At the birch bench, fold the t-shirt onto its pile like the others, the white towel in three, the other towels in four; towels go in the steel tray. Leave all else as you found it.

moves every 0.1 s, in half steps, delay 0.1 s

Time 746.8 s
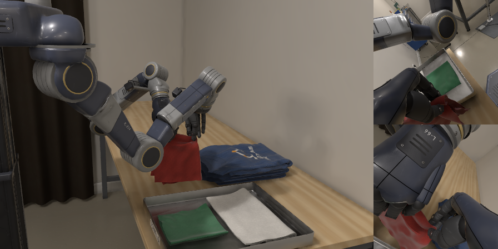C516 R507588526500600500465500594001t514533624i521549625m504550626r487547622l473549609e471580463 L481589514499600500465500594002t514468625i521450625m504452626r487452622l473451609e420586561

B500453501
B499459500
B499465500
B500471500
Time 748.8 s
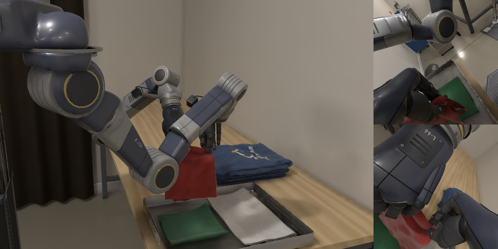C516 R516588502500600500465500594001t514533624i521549625m504550626r487547622l473549609e480580438 L489589490500600500465500594002t514468625i521450625m504452626r487452622l473451609e429586537

hold
hold
hold
hold
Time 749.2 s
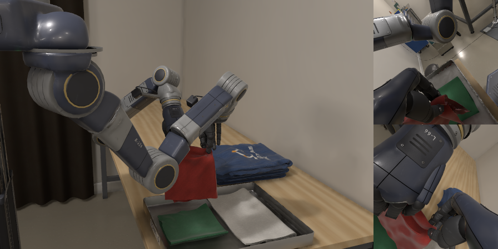C516 R516588502500600500465500594001t514533624i521549625m504550626r487547622l473549609e480580438 L489589490500600500465500594002t514468625i521450625m504452626r487452622l473451609e429586537

hold
hold
hold
hold
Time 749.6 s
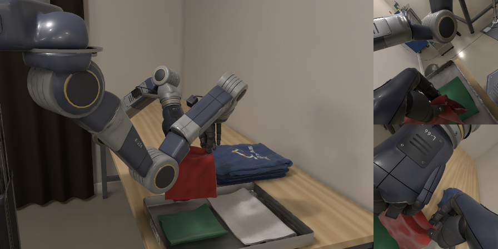C516 R516588502500600500465500594001t514533624i521549625m504550626r487547622l473549609e480580438 L489589490500600500465500594002t514468625i521450625m504452626r487452622l473451609e429586537

hold
hold
R488514513 L488512513
R480528527500502500500 L480526527500502500500
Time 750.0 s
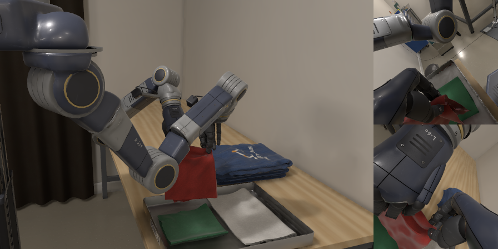C516 R515589503500600500465500594001t514533624i521549625m504550626r487547622l473549609e480580438 L489590491499600500465500594002t514468625i521450625m504452626r487452622l473451609e427587536

R475534532 L475532532
R478532529 L477530530e457512493
R484532520 L482528522e463504504
R490530510503502500500 L489528512503502500500e473504502
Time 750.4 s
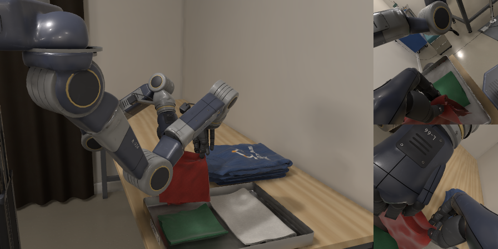C516 R510597510500600499466501594001t514533624i521549625m504550626r487547622l473549609e476582438 L484597498500600500466500594002t514468625i521450625m504452626r487452622l473451609e418590534

R496526502 L496528502
R500524494504500501500 L500524494504500501500
R503522489504500501500 L501520487
R504520482506500500500 L502520483506500500500
